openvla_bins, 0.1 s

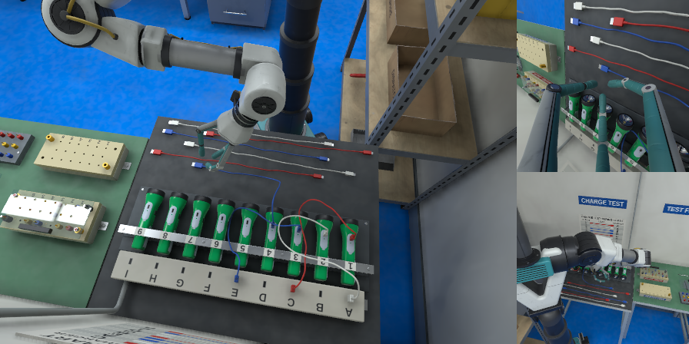R -133 -38 793, -50 40 77, 78 59 20, 25, tips 0 -19 200, 16 9 199, -17 9 200. Base. Camera 1594, 0 -42 -91

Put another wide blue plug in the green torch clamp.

124 127 135 137 118 127 36 128 128 128 128 128 128 128 128 128 128 128 128
